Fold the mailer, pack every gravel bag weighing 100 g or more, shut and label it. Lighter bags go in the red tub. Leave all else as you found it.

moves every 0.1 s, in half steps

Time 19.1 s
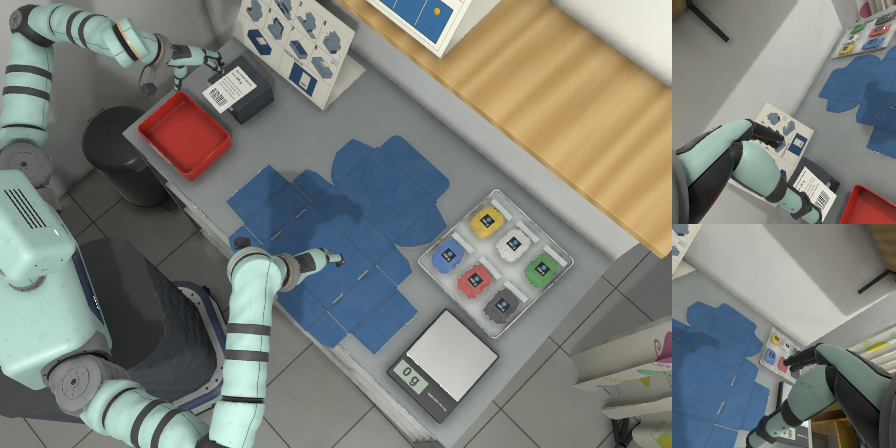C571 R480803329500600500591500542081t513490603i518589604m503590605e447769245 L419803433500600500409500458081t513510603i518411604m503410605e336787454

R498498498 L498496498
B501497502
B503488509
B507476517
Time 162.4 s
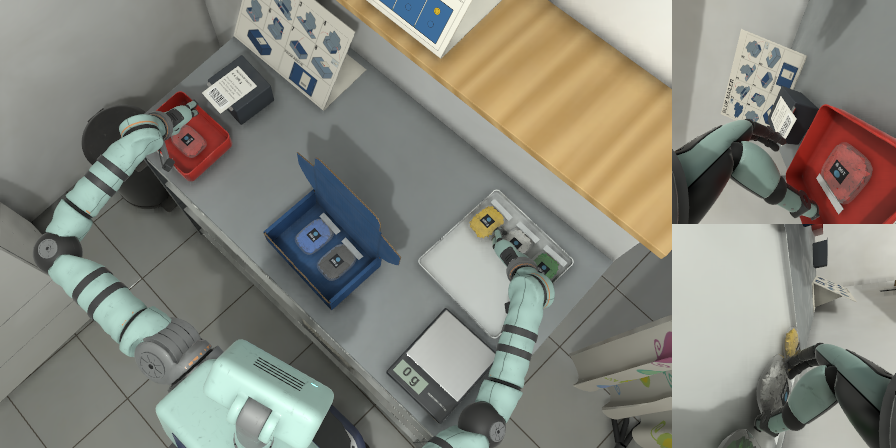C571 R591874360543580541435496576059t513504605i518576605m503575605e560839259 L399848430475593528430503428076t513505604i518417605m503416605e352812340

R496416491
R482418468
R468438442502498500500
R457466423502496502500
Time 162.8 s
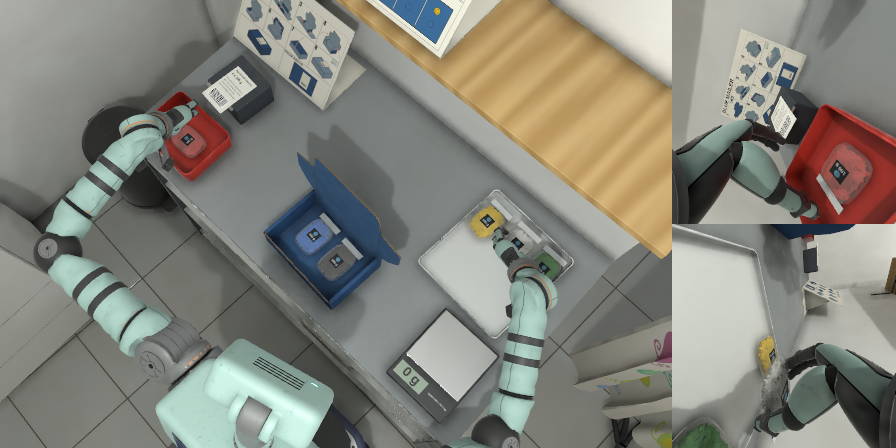C571 R588859354543580542435496576059t513504605i518575606m503575606e567836250 L399848430475593528430503428076t513505604i518417605m503416605e352812340

R451488414500494502500
R448496411
R447498413500496502500
R449498413500494502500
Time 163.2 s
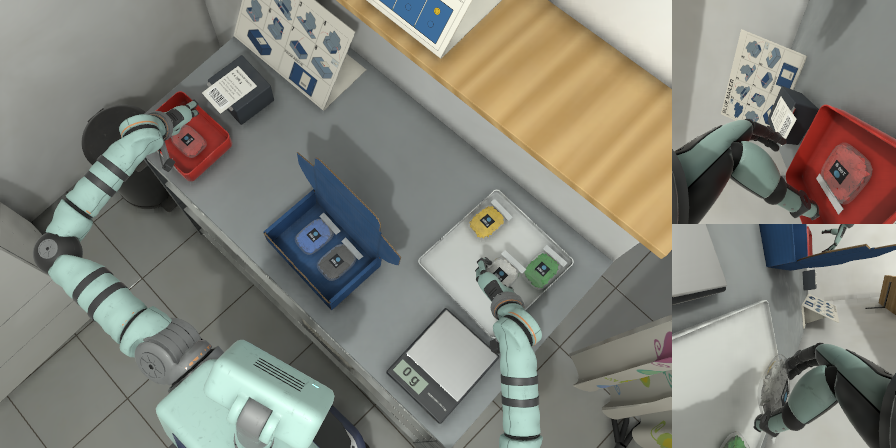C571 R576857335542580543433495574059t513504605i518575606m503575606e573840230 L399848430475593528430503428076t513505604i518417605m503416605e352812341

R450498411500494502500
R450498411500494502500
R448498411498494502500
R448496411498494502500
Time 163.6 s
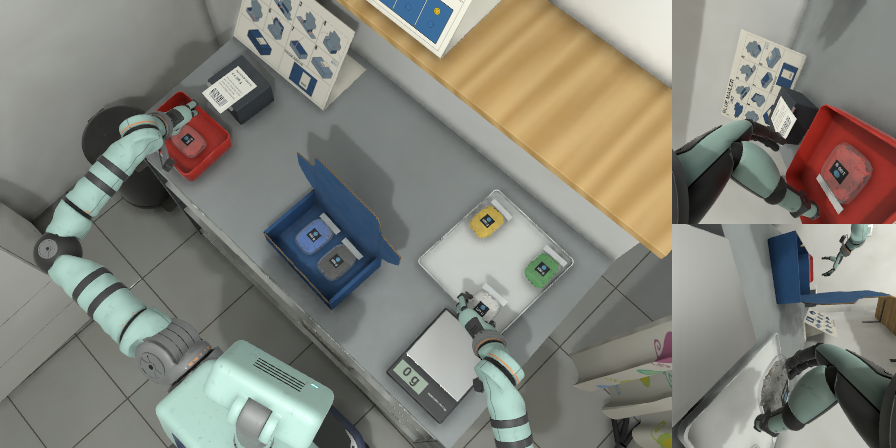C571 R565857316541580545430496571059t513504605i518575606m503575606e574839211 L399848430475593528430503428076t513505604i518417605m503416605e352812341

R451500414
R457512425500496502500
R466526441500496502500
R481538465
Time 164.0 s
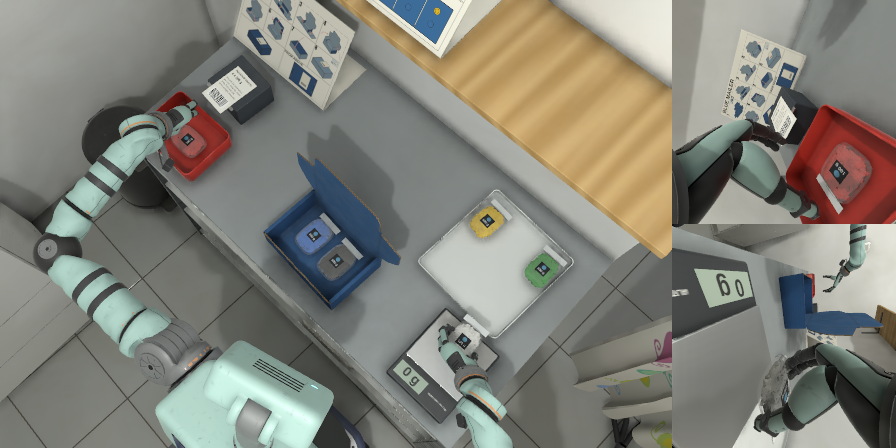C571 R555860301539580546428495569059t513504605i518575606m503575606e572837196 L399848430475593528430503428076t513505604i518417605m503416605e352812341

R495542487
R498528498
hold
hold
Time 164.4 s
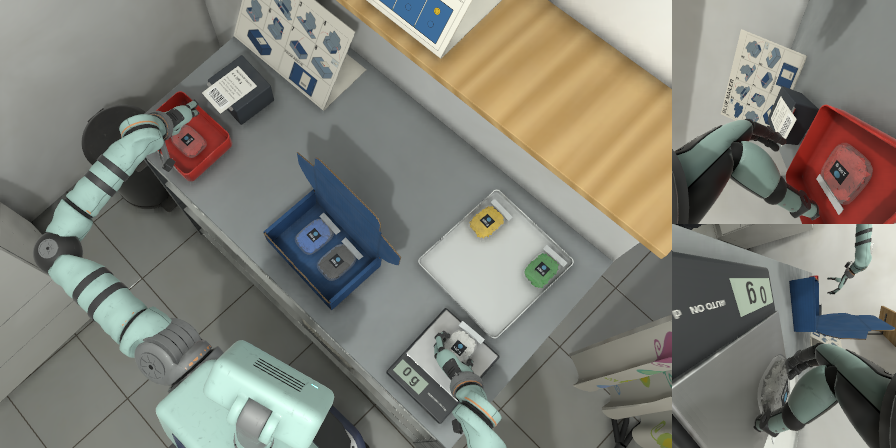C571 R555867299538580546428495569059t513504605i518575606m503575606e570840194 L399848430475593528430502428076t513505604i518417605m503416605e352812341

hold
Rt500510500i500494500m501496500
R500498498t499500500i500499500m500499500
Rt500499500i500501500m500501500
Rt500499500i500502500m500502500
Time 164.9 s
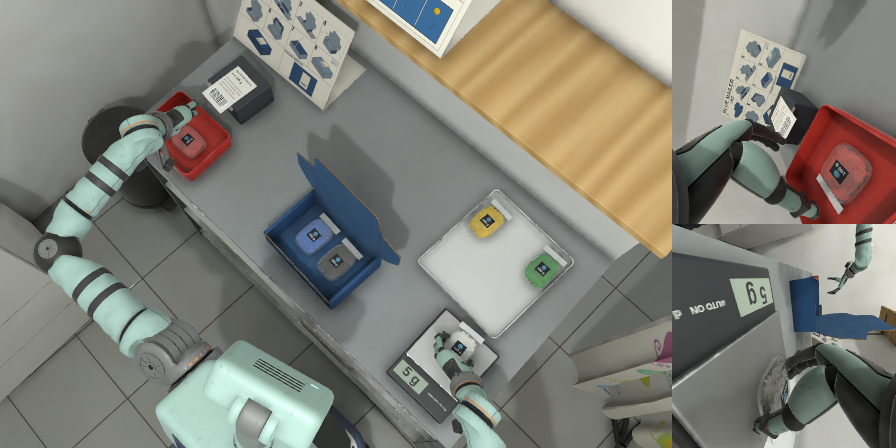C571 R555867299538580546428495569062t513501604i518576605m503575606e570840194 L399848430475593528430503428076t513505604i518417605m503416605e352812341

Rt500499500i500502500m500503500
Rt500498500i500503500m500503500
Rt500492500i500508500m500508500
Rt500493500i500506500
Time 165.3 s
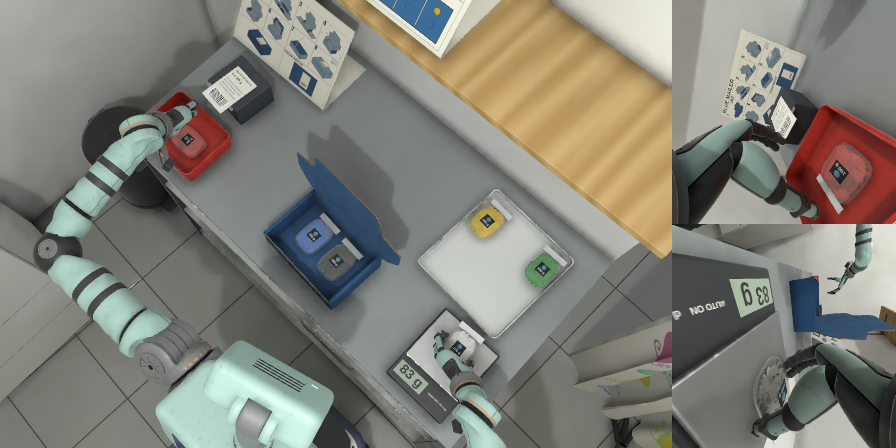C571 R554867299538580546428495569067t513500605i518580605m503578606e570840194 L399848430475593528430503428076t513505604i518417605m503416605e352812341

Rt500496500
hold
R500496498495500503500
R502494498487500512500
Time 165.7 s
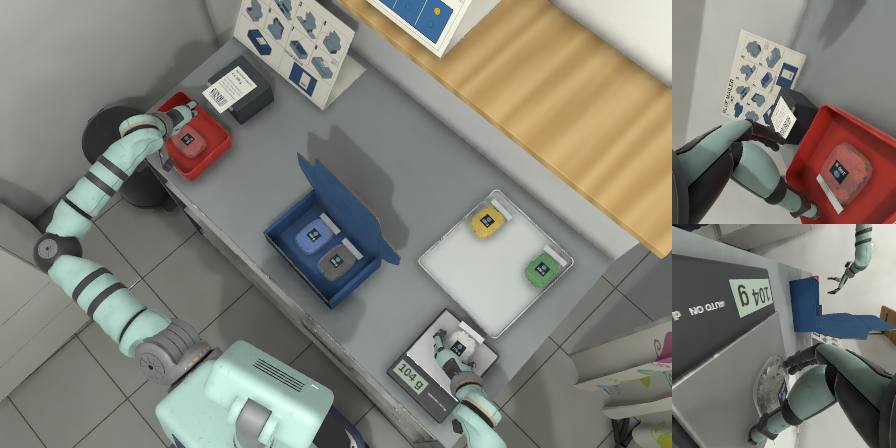C571 R554867299538581545428496569078t513494605i518585605m503585606e571840195 L399848430475593528430503428076t513505604i518417605m503416605e352812341

R502494500480498516500
R502492500478498518500
R502492500478500518500
R502494500480500518500
